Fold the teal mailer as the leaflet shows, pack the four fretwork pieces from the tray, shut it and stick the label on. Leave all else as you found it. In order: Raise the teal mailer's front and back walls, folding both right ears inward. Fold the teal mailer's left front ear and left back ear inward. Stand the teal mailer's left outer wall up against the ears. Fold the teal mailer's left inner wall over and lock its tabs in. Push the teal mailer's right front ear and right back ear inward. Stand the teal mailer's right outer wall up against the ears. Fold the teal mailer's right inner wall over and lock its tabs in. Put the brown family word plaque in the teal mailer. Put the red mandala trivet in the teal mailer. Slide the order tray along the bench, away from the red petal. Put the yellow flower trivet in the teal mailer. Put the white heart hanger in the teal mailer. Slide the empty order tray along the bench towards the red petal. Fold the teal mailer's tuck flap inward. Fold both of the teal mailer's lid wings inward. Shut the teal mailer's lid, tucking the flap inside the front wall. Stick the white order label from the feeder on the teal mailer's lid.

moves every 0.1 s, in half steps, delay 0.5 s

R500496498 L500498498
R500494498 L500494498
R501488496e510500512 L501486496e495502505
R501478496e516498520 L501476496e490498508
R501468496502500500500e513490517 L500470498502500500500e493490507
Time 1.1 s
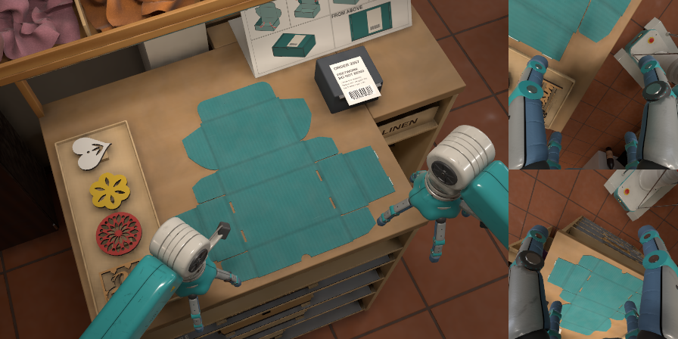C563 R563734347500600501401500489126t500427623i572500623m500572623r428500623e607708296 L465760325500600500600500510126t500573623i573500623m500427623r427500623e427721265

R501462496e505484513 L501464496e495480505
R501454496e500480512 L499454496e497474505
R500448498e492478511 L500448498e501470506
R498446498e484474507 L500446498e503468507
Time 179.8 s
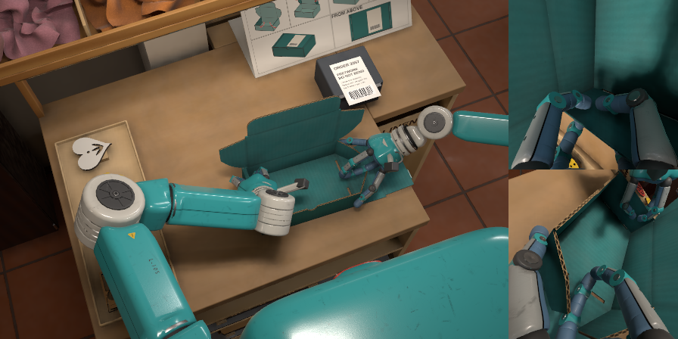C563 R539782393419552473468499595126t500428623i505500623m500576622r496500623e646734378 L489781384478577560585546472013t500513616i512500618m500486618r485500618e437707339

L497518509501502498500t500506503i493500497m500503499r504500499
L497520508t500504502i494500498m500502500r502500500
L499520504t500503501i495500498m500501500r501500500
L499518502i496500498m500501500r501500500
R501498498 L500518500t500502500i496500498m500499500r500500501
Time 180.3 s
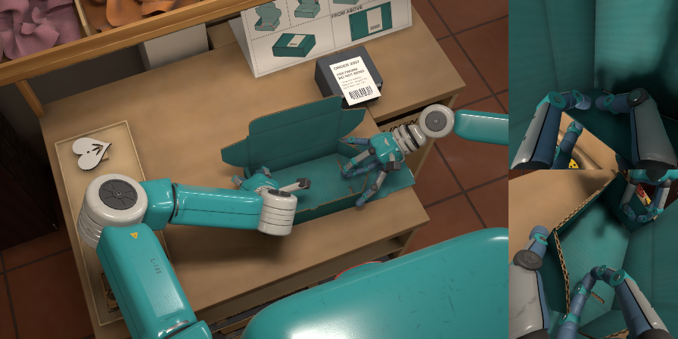C563 R539782393419552474469499595126t500428623i505500623m500576622r496500623e646734378 L489781385479576561584546472016t500515617i512500618m500486618r485500617e437707339

L500522500
R500498500 L500524500i497500499r499500500
Lt500496500i492500498m500505499r505500499
L497522501
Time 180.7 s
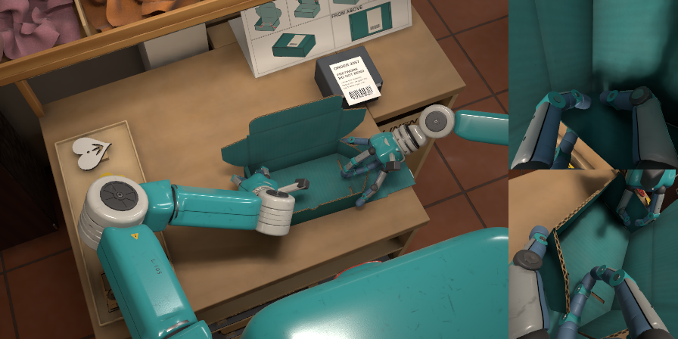C563 R539782393419552474469500595126t500428623i505500623m500576622r496500623e646734378 L489784386480576561584546472022t500521620i512500618m500485618r485500618e437709339

hold
hold
hold
hold
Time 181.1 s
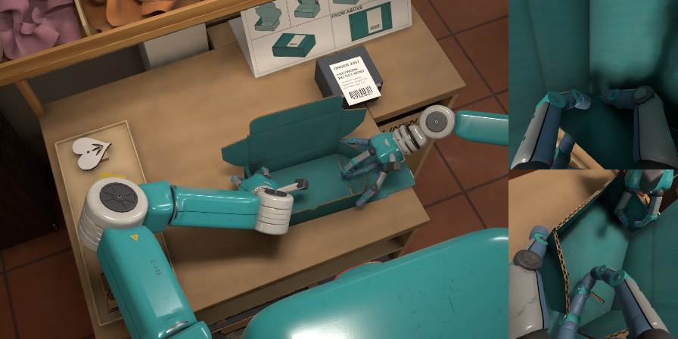C563 R539782392419552474469499595126t500428623i505500623m500576622r496500623e646734378 L489785386481578560585544470025t500522620i512500618m500484618r484500619e437709339

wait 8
L497524503t500501500i494500498m500502499r502500499
Lt500502501i495500499m500501500r501500500
Li496500499
Lt500502501m500501500r500500501
R499500502500500500500 L499500502500500500500m500501500
hold
Lr501500499
hold
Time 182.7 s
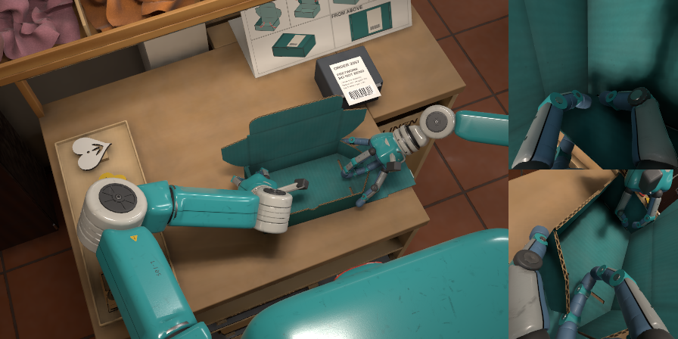C563 R539782392419552474469499595126t500428623i505500623m500576622r496500623e646734378 L489785386481579559585543469021t500520620i512500620m500485619r485500619e437709339

hold
Lm500501500
Li497500499
Lr501500500
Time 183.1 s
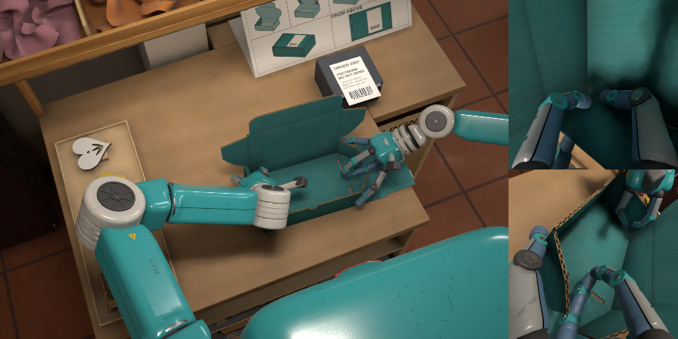C563 R539782393419552474469499595126t500428623i505500623m500576622r496500623e646734378 L489785386482579558585542468023t500521621i512500620m500485620r484500620e437708339

L501512498505498504500m500501500
L499524497509498505500m500500499
L499530497507498505500m500500499
Lm500499500
Lm500500501
hold
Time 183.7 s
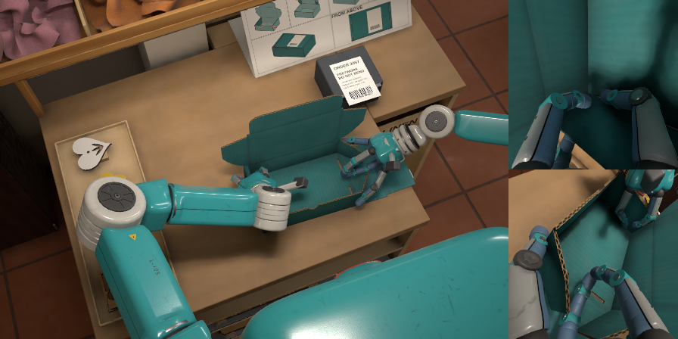C563 R539782393419552474469499595126t500428623i505500623m500576622r496500623e646734378 L489785386481578560585544469023t500521621i512500620m500485620r484500620e437709339

L498526499511496506500m500501500
hold
hold
R500498500
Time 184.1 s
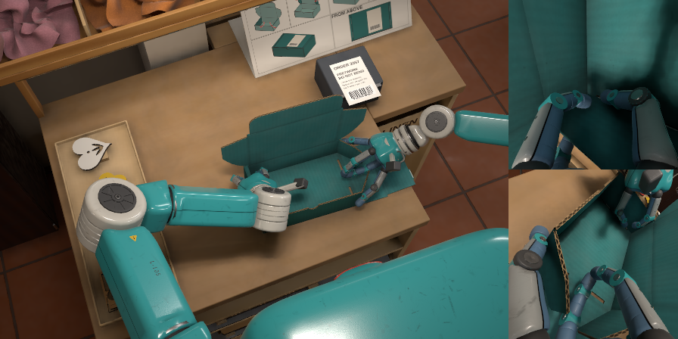C563 R539782393419552474469499595126t500428623i505500623m500576622r496500623e646734378 L489786386482579559585543468024t500521621i512500620m500484620r484500620e437709339

hold
hold
hold
hold
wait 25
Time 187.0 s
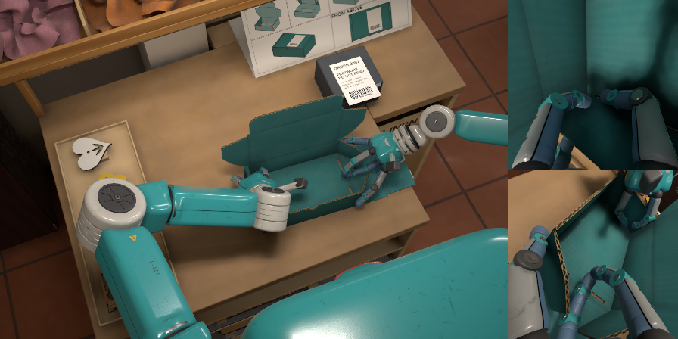C563 R539782393419552474469499595126t500428623i505500623m500576622r496500623e646734378 L489786386482579559585542468023t500521621i512500620m500484620r484500620e437709339

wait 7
L498524499516496510500
L498520499519496513500
L498518499521496514500t500501500
L500516500522496516500
L500516500524496517500
L501516498524496515500
L501518498
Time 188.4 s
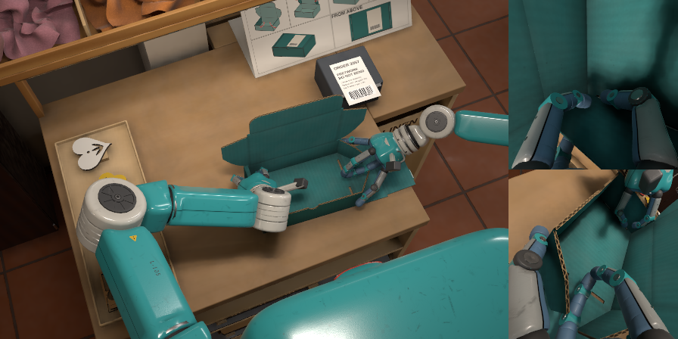C563 R539782393419552474469499595126t500428623i505500623m500576622r496500623e646734378 L489785386481578560584544469023t500521621i512500620m500484620r484500620e437709339

L501522496516494510500i497500498
hold
hold
hold
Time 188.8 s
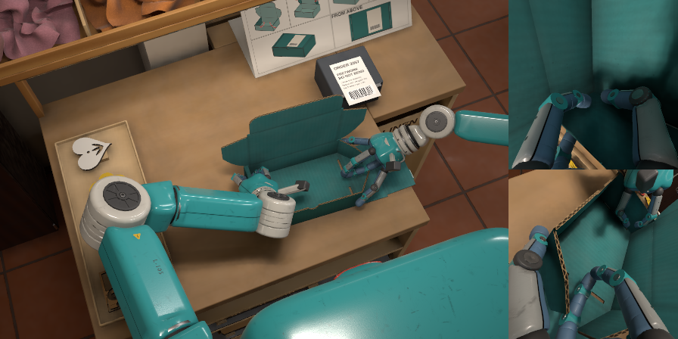C563 R539782393419552474469499595126t500428623i505500623m500576622r496500623e646734378 L489784387478572565581551471024t500522621i512500621m500484620r484500620e438709340

Lt500497500i494500498m500503499r503500499
hold
hold
hold
hold
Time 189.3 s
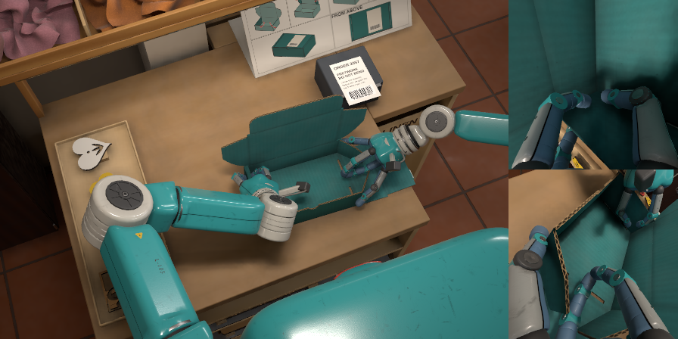C563 R539782393419552474469499595126t500428623i505500623m500576622r496500623e646734378 L489783387477571567580552472022t500520621i512500621m500485620r485500620e439709340

hold
hold
hold
hold
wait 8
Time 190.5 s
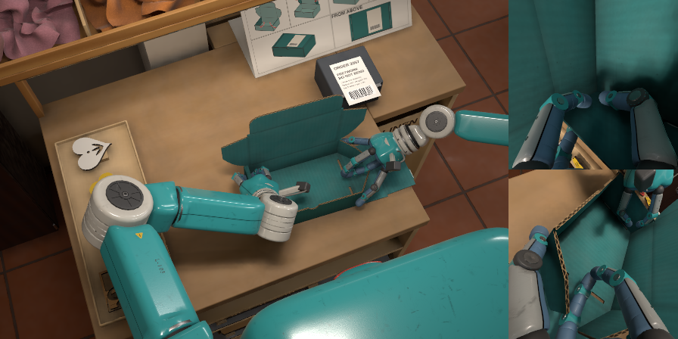C563 R539782393419552474469499595126t500428623i505500623m500576622r496500623e646734378 L489783387477571567580552472021t500519621i512500621m500485620r485500620e439709340

hold
hold
hold
hold
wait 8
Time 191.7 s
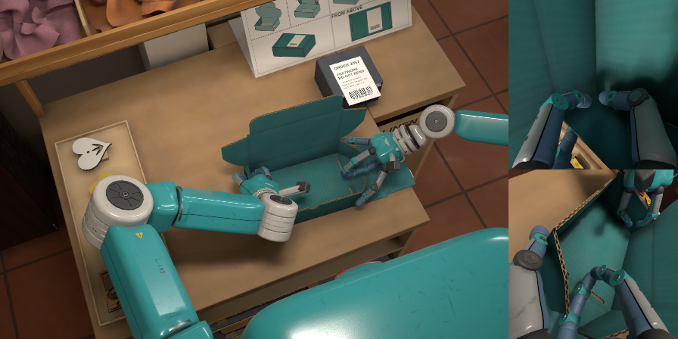C563 R539782393419552474469499595126t500428623i505500623m500576622r496500623e646734378 L489783387477571567580552472021t500519621i512500621m500485620r485500620e439709340

hold
hold
hold
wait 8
L499530497
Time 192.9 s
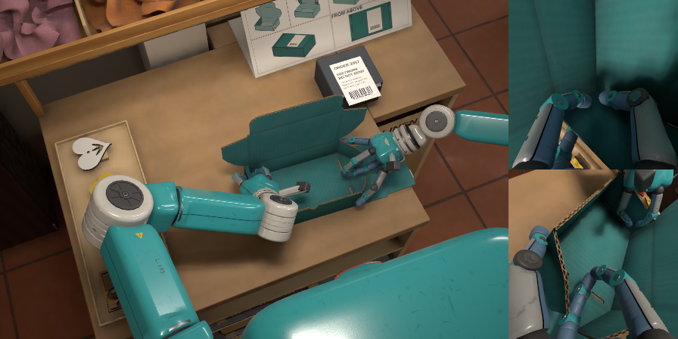C563 R539782393419552474469499595126t500428623i505500623m500576622r496500623e646734378 L489783387477571567580553472021t500519621i512500621m500485620r485500620e439709340

L499536497
hold
R499500502 L499498502500500500500
hold
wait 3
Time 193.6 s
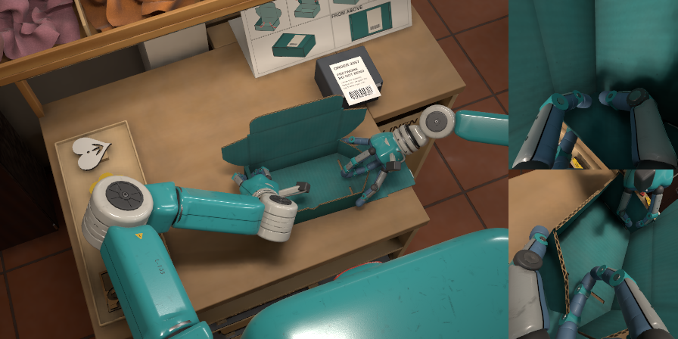C563 R539782393419552474469499595126t500428623i505500623m500576622r496500623e646734378 L489783387478571567580552471021t500519621i512500621m500485620r485500620e439709340

hold
R501498498
hold
hold
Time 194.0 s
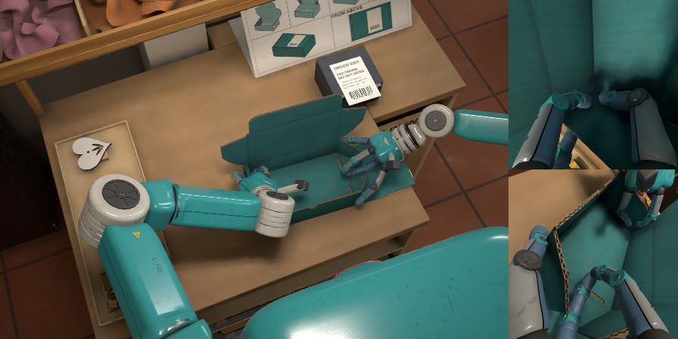C563 R539782393419552474469499595126t500428623i505500623m500575622r496500623e646734378 L489783387479573565581551470021t500519621i511500621m500485620r485500620e438709340

hold
hold
hold
hold
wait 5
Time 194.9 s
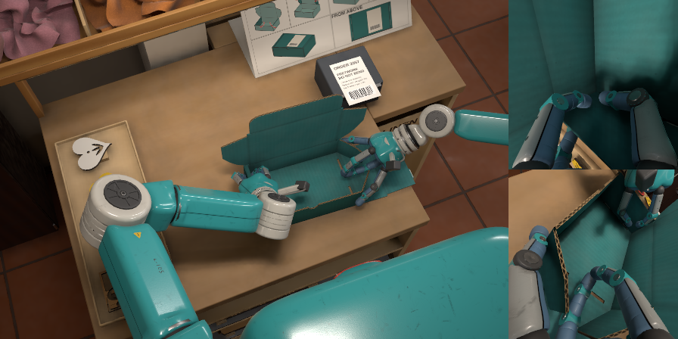C563 R539782393419552474469499595126t500428623i505500623m500575622r496500623e646734378 L489783387478572566581551470021t500519621i511500621m500485620r485500620e438709340

hold
hold
hold
hold
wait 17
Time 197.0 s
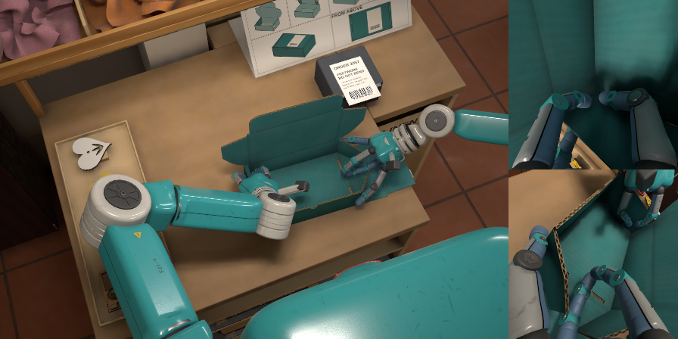C563 R539782393419552474469499595126t500428623i505500623m500575622r496500623e646734378 L489783387478572566581551470021t500519621i511500621m500485620r485500620e438709340

hold
hold
Rt500510503i485500491r515500491
R502498501t500509503i487500492m500482506r513500492
Rt500508503i488500493m500483506r512500493
R502498501t500507502m500484505r511500493
R502498501i489500494m500485505r511500494
R504498501t500507503m500486505r510500494
Rt500507503i490500494
R502498501m500488504
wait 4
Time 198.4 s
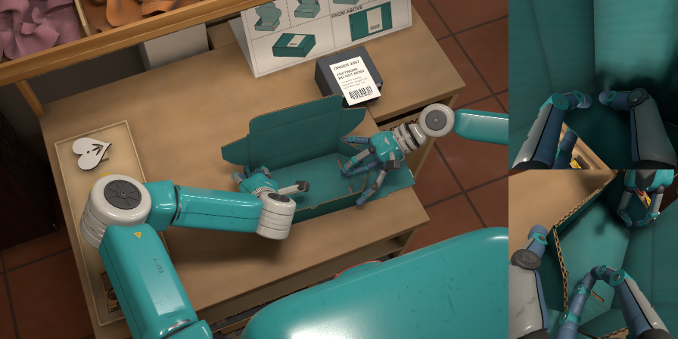C563 R539782394419552474469499595126t500426623i505500623m500574623r496500623e646734378 L489783387478572566581551470021t500519621i512500621m500485620r485500620e438709340

hold
hold
hold
hold
hold
hold
Ri490500495m500490504r509500495
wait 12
Rt500509503m500490503
hold
hold
hold
hold
hold
hold
hold
hold
L501502498
L501504498
hold
hold
L500504500
hold
Li502500500
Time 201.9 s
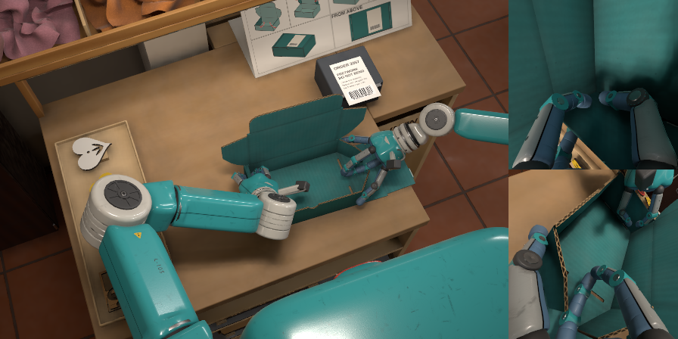C563 R539782393419552473469499595126t500427623i505500624m500574622r496500623e646734378 L489784387479572566581551470021t500519621i512500621m500485620r485500620e438709340

hold
Li502500500
Li502500500
Li502500500r501500500
Li502500500
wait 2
Li502500500
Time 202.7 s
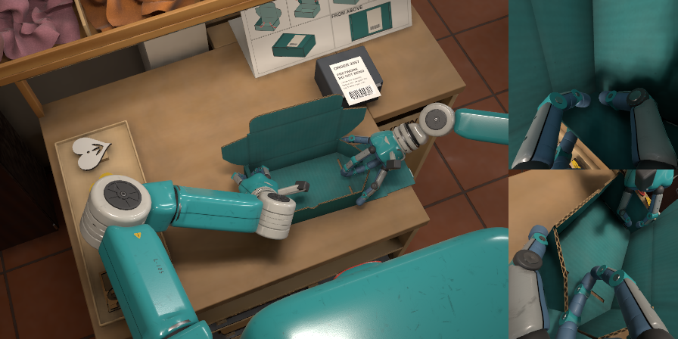C563 R539782393419552473469499595126t500427623i505500624m500575622r496500623e646734378 L489784387478572566581551470020t500519621i514500621m500485620r486500620e438709340

hold
Li502500500
hold
hold
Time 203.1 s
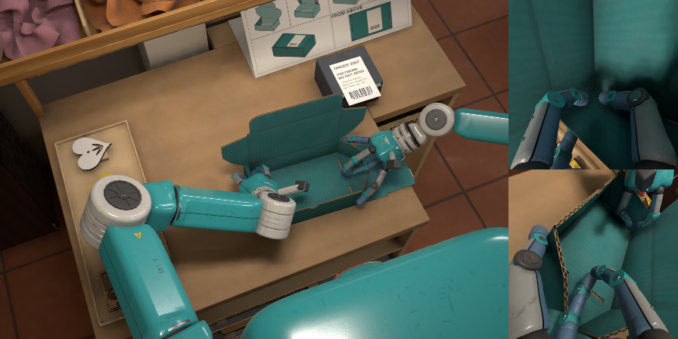C563 R539782393419552473469499595126t500427623i505500624m500575622r496500623e646734378 L489784387478572565581551470020t500519621i517500621m500485620r486500620e438709340

L503512499
L503520499
L503520499
Li499500499
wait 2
L504520501
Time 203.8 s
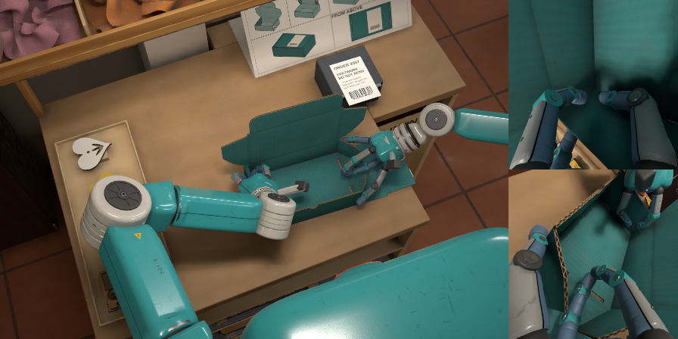C563 R539782393419552474469499595126t500427623i505500624m500575622r496500623e646734378 L489784387479573565581551470020t500519621i519500621m500486620r486500620e438709340

L506524502
L506526502
hold
hold
hold
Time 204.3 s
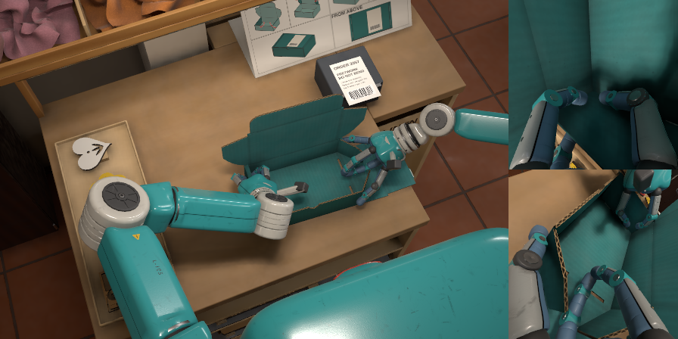C563 R540782393419552474469499595126t500427623i505500624m500575622r496500623e646734378 L489785387480573565581550469020t500519621i518500621m500486619r486500620e438709339

hold
hold
L504514501
Li500500501
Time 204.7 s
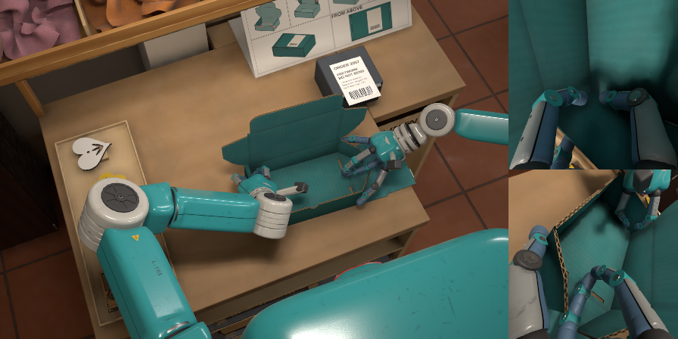C563 R540782393419552474469499595126t500427623i505500624m500575622r496500623e646734378 L489785387481574564581549467020t500519621i518500620m500486619r486500620e437709339

hold
hold
Lt500498504
Lt500494503i500500499
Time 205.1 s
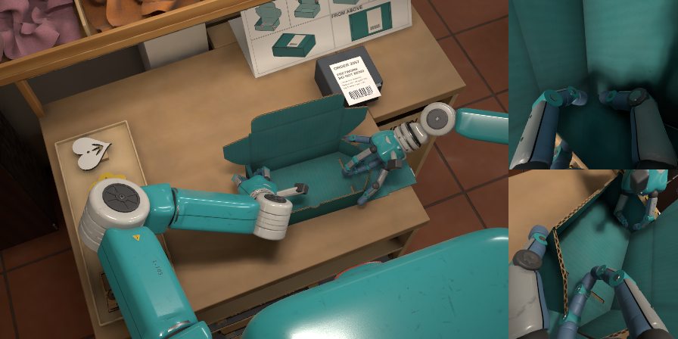C563 R540782394419552473468499595126t500427623i505500624m500575622r496500623e646734378 L489786387481574565581549468019t500519621i518500620m500487619r486500620e437710339

Lt500492502i499500498
Lt500495502i500500499
Lt500498501
Lt500502499
Lt500509498
Lt500509498
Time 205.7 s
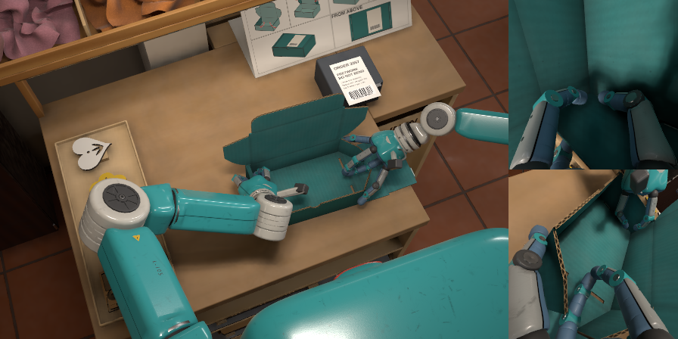C563 R540782394419552473468499595126t500427623i505500624m500575622r496500623e646734378 L489786387482573565581549468016t500516624i518500621m500487619r486500620e437710339

Lt500509498
Lt500508498
Lt500505500i500500501
Lt500500503i499500501
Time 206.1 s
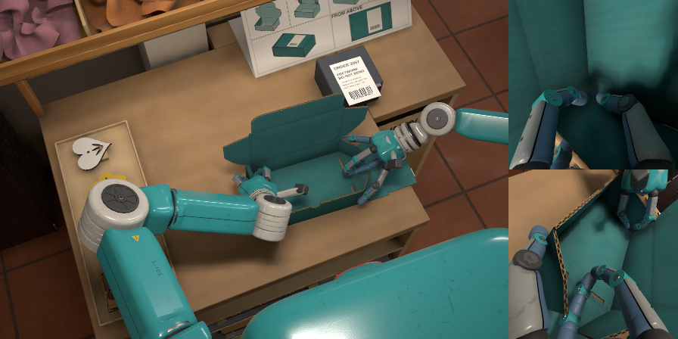C563 R540782394419552473468499595126t500427623i505500624m500575622r496500623e646734378 L489786387482573566581549467016t500516624i518500620m500487619r486500620e437710339

Lt500496504i498500501
L504514501505494504500i497500500
L502510501498494499500i497500499
L500502500492494493500i500500499
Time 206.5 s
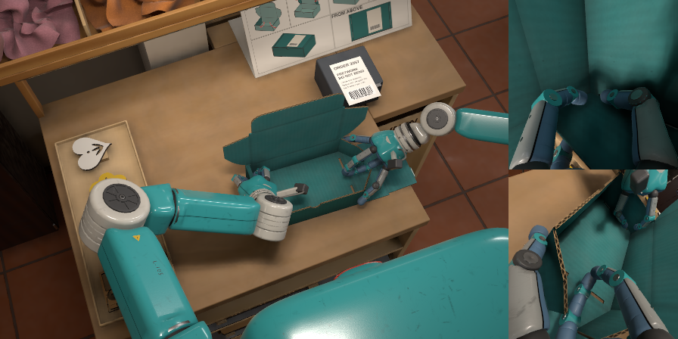C563 R540782394419552473468499595126t500427623i505500624m500575622r496500623e646734378 L489786387481573565581549468022t500522620i519500620m500487619r486500620e438710339

L500496500488492492500i502500500
L498490499487494489500i502500500
L499484497486496487500
L499482497486496487500i500500499
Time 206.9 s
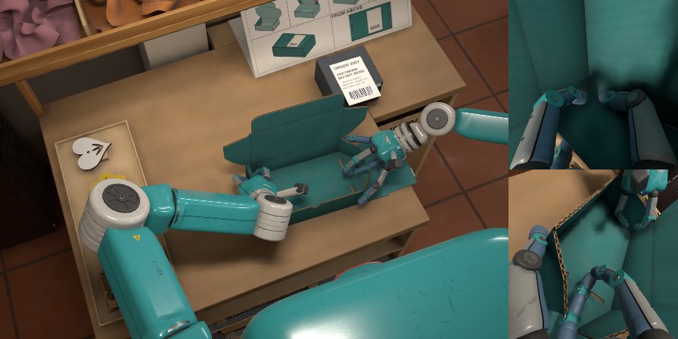C563 R540782394419552473468499595126t500427623i505500624m500575622r496500623e646734378 L489786387482574565581548467017t500517623i518500622m500487619r486500620e437710339

L501488498490498492500t500499500i499500499
Lt500499500i498500499
Li497500499
L501496498i496500499
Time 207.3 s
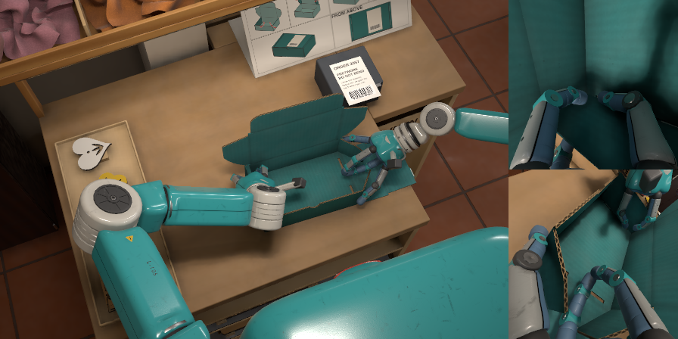C563 R540782394419552473469500595126t500427623i505500624m500575622r496500623e646734378 L489785387489583555587535465018t500518624i519500621m500487619r486500620e433708337

Lt500503500i502500500
hold
hold
Lt500503500i502500500
